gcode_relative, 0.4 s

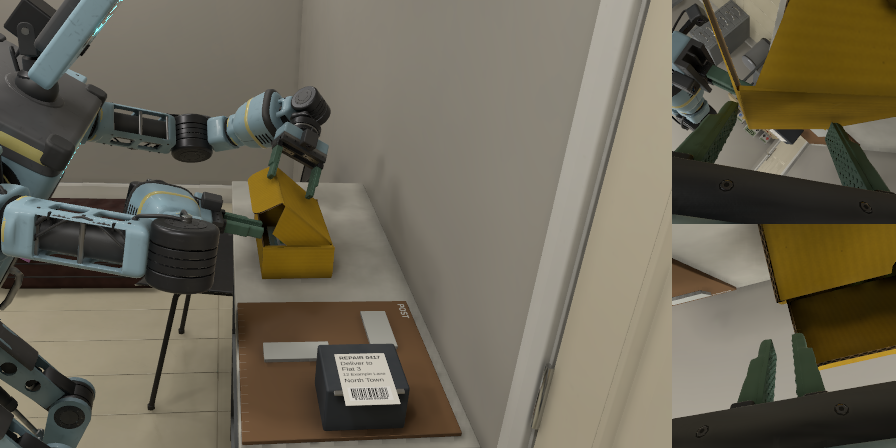R 504 -27 114, 96 10 -27, -10 99 2, 17. L 579 126 146, -23 -81 -55, 86 9 -50, 84. Base. Camera 467 -1238 717, 14 89 -43, 99 -12 8

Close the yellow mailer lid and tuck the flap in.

T1 G91 G1 X-13.5 Y2.5 Z37.4 A-1.6 B16.3 C11.7 S1.3
T2 G91 G1 X-8.5 Y-3.8 Z-10.7 A-1.3 B-7.6 C-3.8 S84.1
